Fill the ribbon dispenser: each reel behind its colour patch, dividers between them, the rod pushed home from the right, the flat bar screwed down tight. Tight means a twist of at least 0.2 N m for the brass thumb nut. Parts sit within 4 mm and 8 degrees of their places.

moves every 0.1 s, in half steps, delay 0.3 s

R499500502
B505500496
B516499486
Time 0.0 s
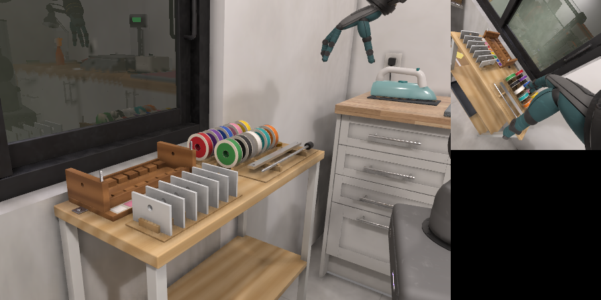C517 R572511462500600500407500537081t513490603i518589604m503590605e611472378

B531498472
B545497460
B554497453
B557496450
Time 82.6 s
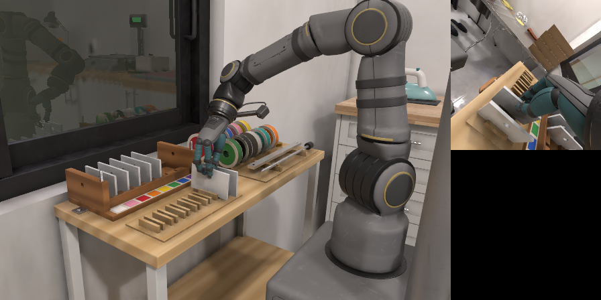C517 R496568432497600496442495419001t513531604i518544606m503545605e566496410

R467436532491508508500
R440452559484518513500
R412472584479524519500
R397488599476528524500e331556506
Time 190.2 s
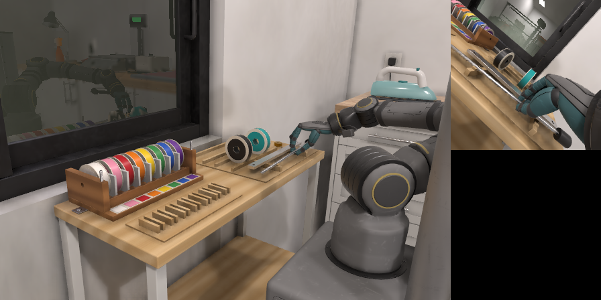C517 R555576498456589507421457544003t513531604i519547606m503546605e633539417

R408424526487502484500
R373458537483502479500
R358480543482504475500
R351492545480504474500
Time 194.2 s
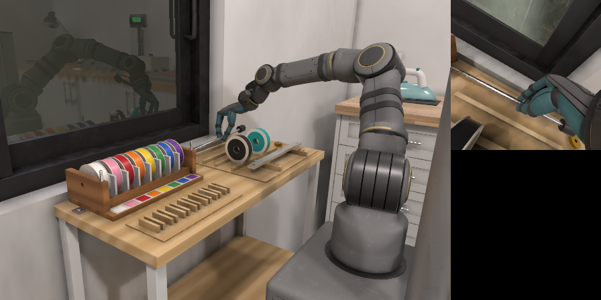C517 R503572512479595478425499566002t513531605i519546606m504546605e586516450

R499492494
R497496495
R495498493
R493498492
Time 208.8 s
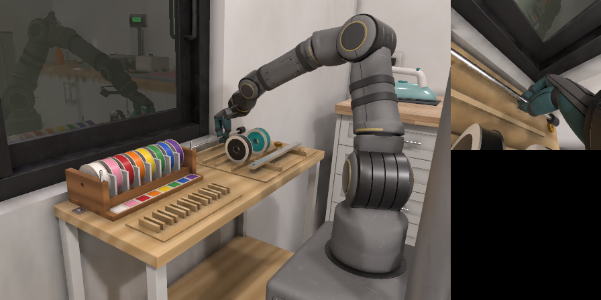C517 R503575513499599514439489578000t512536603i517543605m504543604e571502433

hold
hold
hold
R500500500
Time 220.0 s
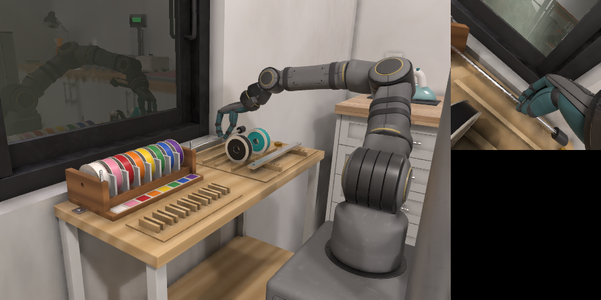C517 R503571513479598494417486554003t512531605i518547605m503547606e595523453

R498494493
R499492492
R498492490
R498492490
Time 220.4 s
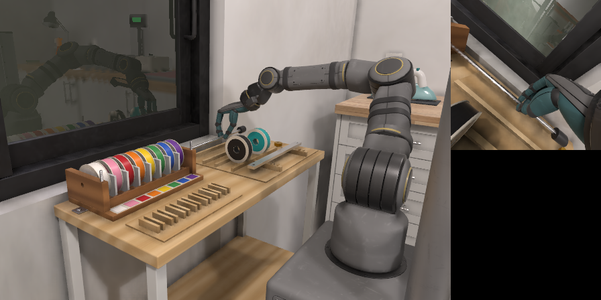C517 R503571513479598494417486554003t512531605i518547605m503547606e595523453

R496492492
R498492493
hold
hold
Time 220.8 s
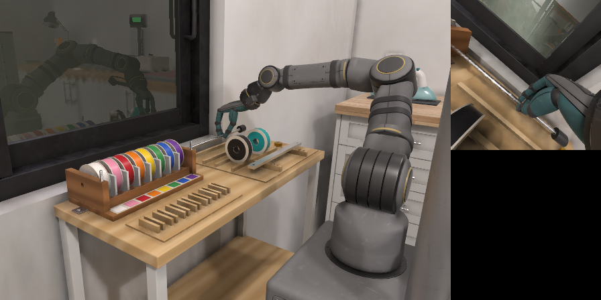C517 R503570512479598494417486554003t512531605i518547605m503547606e595522452

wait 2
R498500499
R498500496
hold
R497498495
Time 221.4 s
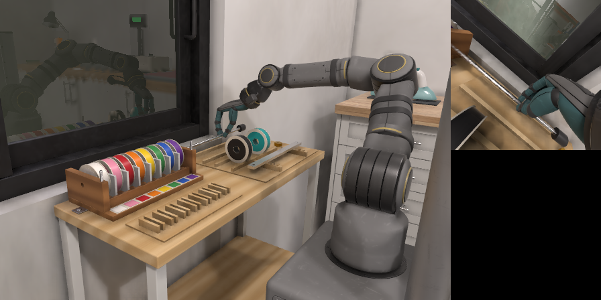C517 R503569511479598494417486554003t512531605i518547605m503547606e595521451

R495498493
R493498492
hold
hold
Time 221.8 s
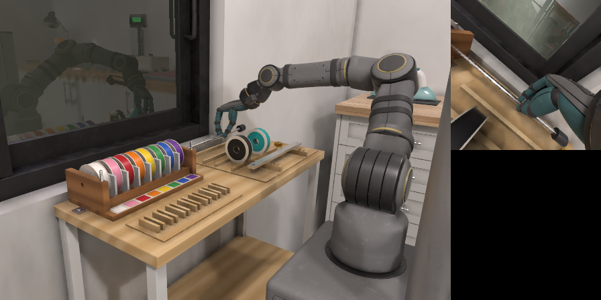C517 R503569510479598494417486554003t512531605i518547605m503547606e595521451

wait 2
R495502496499498502500
R492506494
R486508492496498502500
R483508489495498503500
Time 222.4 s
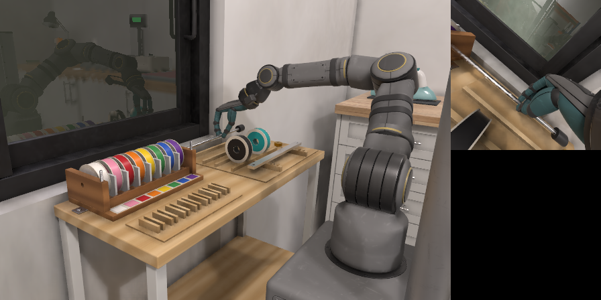C517 R502569509479598494417486554003t512531605i518547605m503547606e595520451

R476506476e496504505
R466504460
R457502442
R450500434
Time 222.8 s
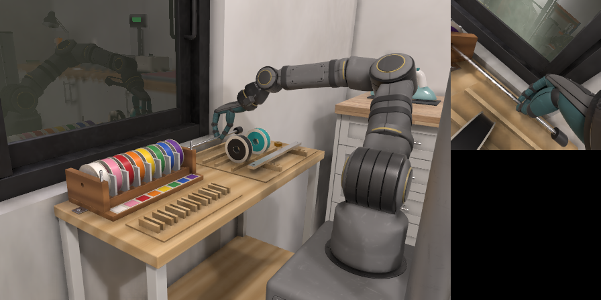C517 R500570508478597492417486554003t512531605i518547605m503547606e595521451

R448500430
R448500427
R448500427
R446500426
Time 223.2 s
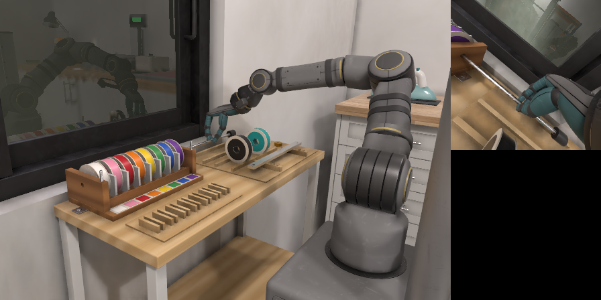C517 R495571501478597491417486553003t512531605i518547605m503547606e593519450

R445500428
R447498429
R451498433
R456498439
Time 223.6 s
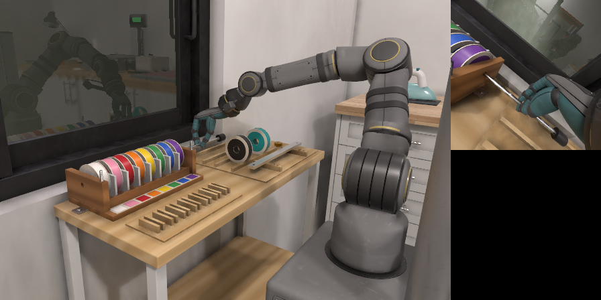C517 R486571489478597491417486553003t512531605i518547605m503547606e588513446

R470500458
hold
hold
hold
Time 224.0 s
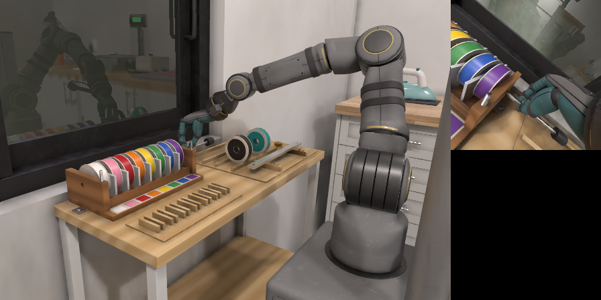C517 R479571478478597491417486553003t512531605i518547605m503547606e581507441

hold
Rt501509497i499494498
R498500499t500503499i500498499m500498499
Rt500499500i500501500m500501500
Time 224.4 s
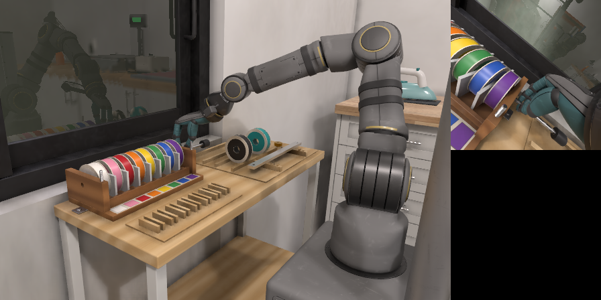C517 R477571475478597491417486553003t512531605i518547605m503547606e579506439

R500500500t500499500m500502500
R507500513496500499500t500499500i500502500m500502500
R519500531493502497500t500498500i500503500m500503500
R529502547490502497500t500494500i500506500m500506500
R536502554487504497500t500490500i500510500m500511500
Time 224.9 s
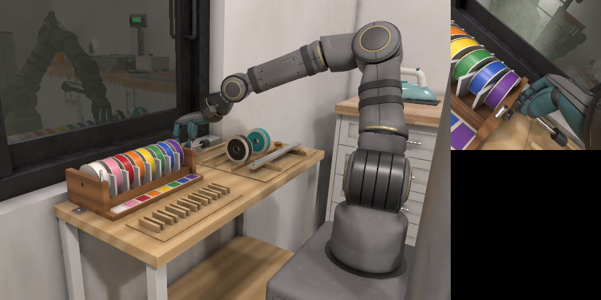C517 R476571475478597491417486553006t512529605i518548605m503548606e579506439

R539504557487504497500t501489500i500511500m500511500
R539504560485504496500
R539504560485504496500
R539504560485504496500i500501500
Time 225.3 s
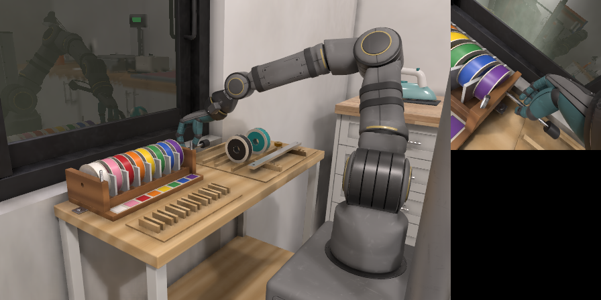C517 R480571481479597487417489555018t512524605i518555605m503554606e582509443

R536504554488504496500
R531502548488504496500
R522502533
hold
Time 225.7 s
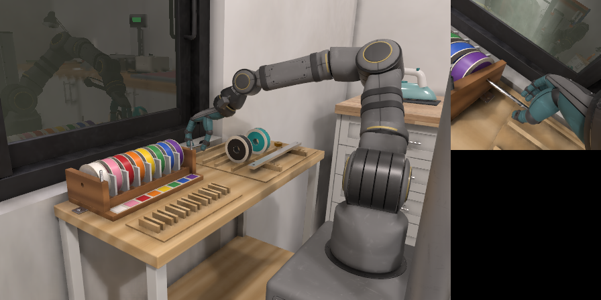C517 R486572490480596480418495557033t513517605i518562605m503562606e586515449

hold
hold
hold
hold
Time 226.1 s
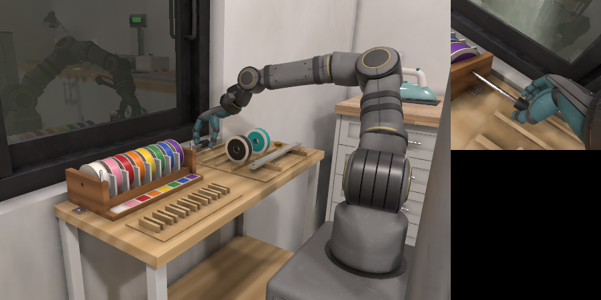C517 R490572496482595475419500559033t513516605i518562605m503562606e587518452

R500498500t500506500i500495500m500494500
R498496499
Rt500506500i500495500m500493499
R500496497t500505500i500495500m500493499
R496496492t500505500i500495500m500494500
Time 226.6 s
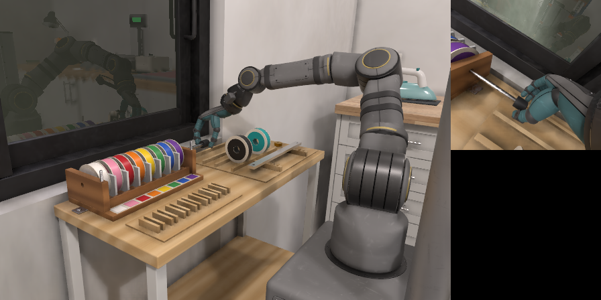C517 R490572496482595475419500559028t513519605i518560605m503559606e587518452

R491494482t500500499i500494500m501500500
R478496470t500502499i500498499m500498499
R468498457t501511497i500495498m500496498
R461498446t502520495i500491497m500493498
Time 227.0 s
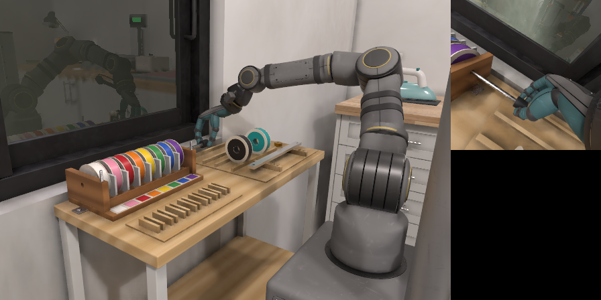C517 R490572495482595475419500559019t513523605i518554606m503553606e587518452

R457498442t502525492i499487496m501492497
R456498439t502523492i499486495
R460498445m500491496
R472500462
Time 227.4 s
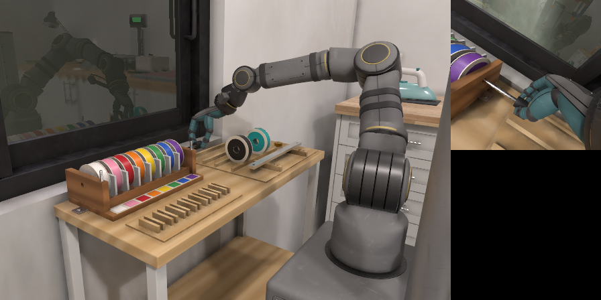C517 R486571488482595475419500559016t513524605i518554605m503553606e585515450

R483500479m500491496
R493500492
hold
hold
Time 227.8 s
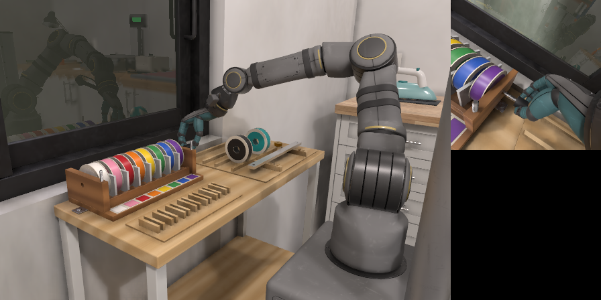C517 R480571480482595475419500559016t513525605i518553605m503553606e581512447

hold
hold
R498498499
R495498496
R494498495
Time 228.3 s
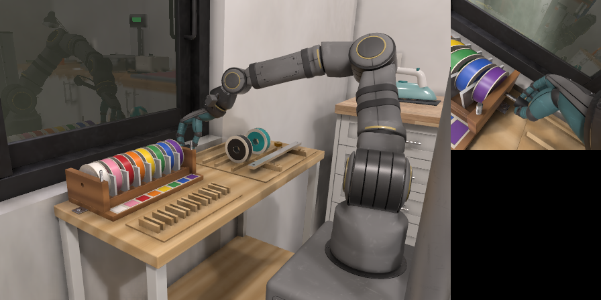C517 R479571480482595475419500559016t513525605i518553605m503553605e580511446

R493500497
R497500495
R499500494
R498498496
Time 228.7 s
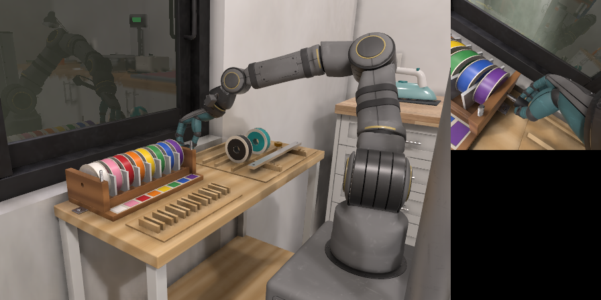C517 R479571479482595475419500559016t513525605i518553605m503553605e580511446

R496498499
R497500497
R501500496
R499500494
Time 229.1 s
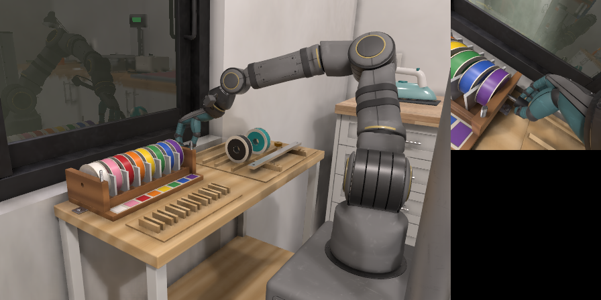C517 R479571479482595475419500559016t513525605i518553605m503553605e580511446

R497498495
R492500494
R492500491
R492500491
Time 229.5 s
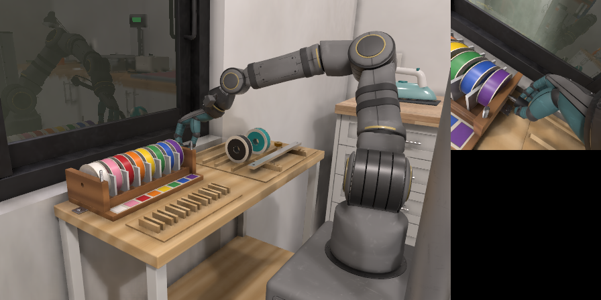C517 R478571478482595475419500559016t513525605i518553605m503553605e580510445

R492498488
R492498488
R492498488
R490500490
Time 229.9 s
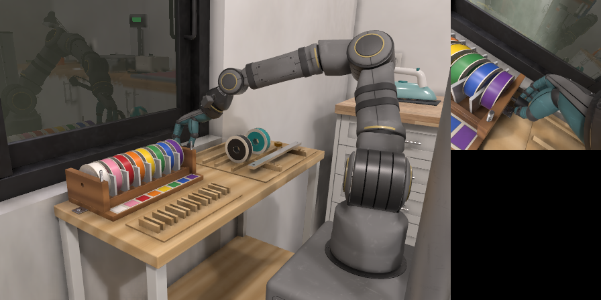C517 R477571477482595475419500559016t513525605i518553605m503553605e579510445

R492500491
hold
hold
hold
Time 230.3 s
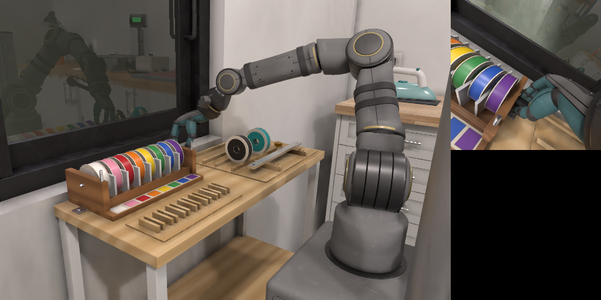C517 R476571475482595475419500559016t513525605i518553605m503553605e578509444

Rt501511497i500493498m500495498
R497496497t501500500i500499500m500499500
Rt500499500i500501500m500501500
R498492499t500499500i500502500m500502500
R500478500t501499500i500502500m500502500
R500460500t501498500i500503500m500503500
R500438500t501494500i500508500m500507500
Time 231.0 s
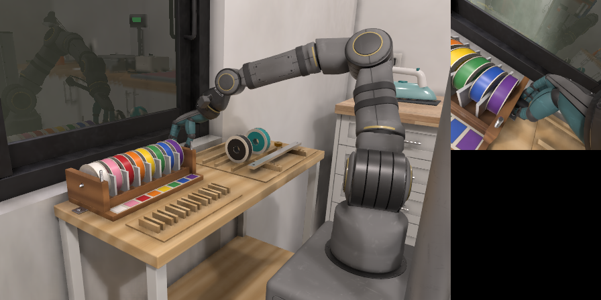C517 R475571474482595475419500559020t512522605i517554605m503554606e577509444

R500422500i500509500
R500422500t500497500i501508500
R500434500i500502500
R500458500i500498500
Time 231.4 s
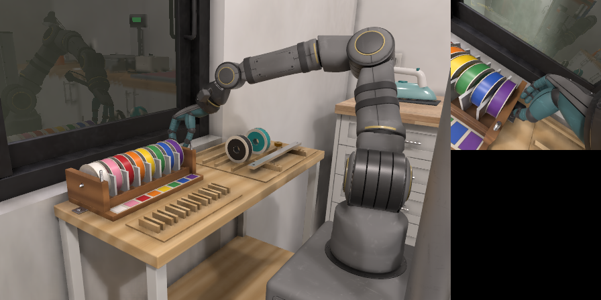C517 R475566474482595475419500559026t513520605i517558605m503558606e578508443

R500478500i500497500
hold
hold
hold
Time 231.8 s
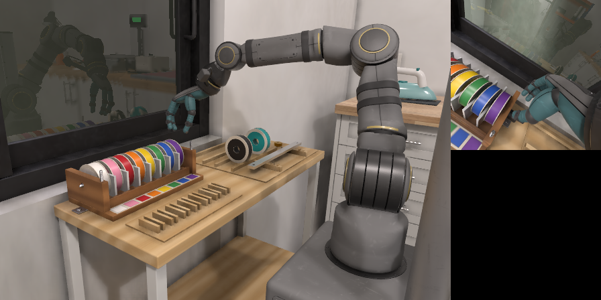C517 R475555474482595475419500559034t513517605i518564605m503562606e578507441

hold
R525500507504500501500t500503499i500498500m501498499
R554500515510500500500t501509498i500495499m501496499e547498484
R592498525517502501500t500504499i500498499m501498499e578498470
R621498531520502501500t500508498i500495499m500497499
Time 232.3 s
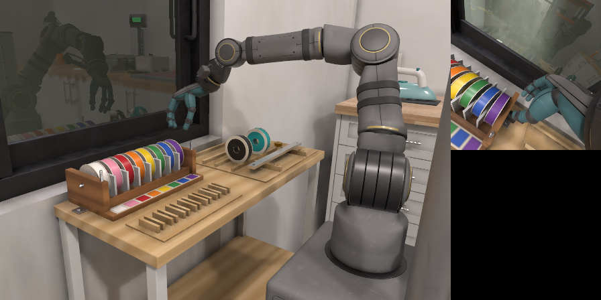C517 R475554474482595475419500559033t513517605i518562605m503562606e578507441

R639498535523502500500t499497501i500501501m500500501
R648500536526502500500i500501501m500500501
R649500538527502498500t500495501
R649500538527502498500
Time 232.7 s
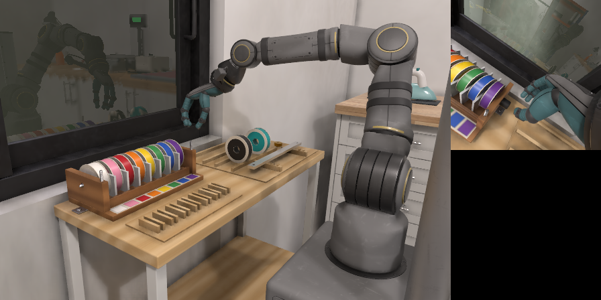C517 R487554477481596482420495559023t513523603i518558604m504559605e588507437

R651500539527502498500e608552443
R649502538526502500500e603562442
R645512537526502500500e593568441
R632528534523502500500e579566443
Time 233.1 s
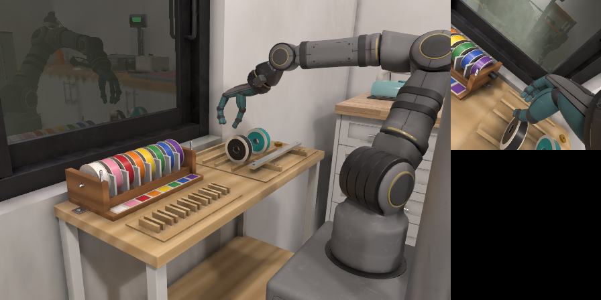C517 R510554484480598496420486559027t513520604i518559605m504559606e606510429

R595548525517502498500e555552460
R554560515
R521550506
hold
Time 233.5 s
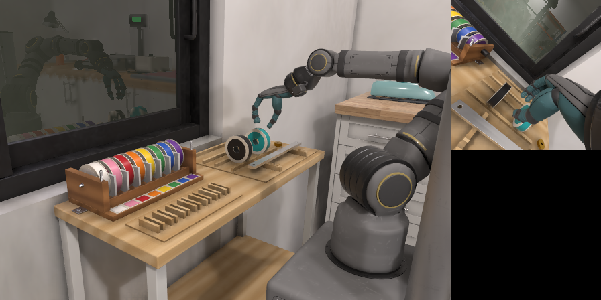C517 R532556490480597510421478557027t513519604i518559605m504559606e621520420

R500514500
hold
hold
hold
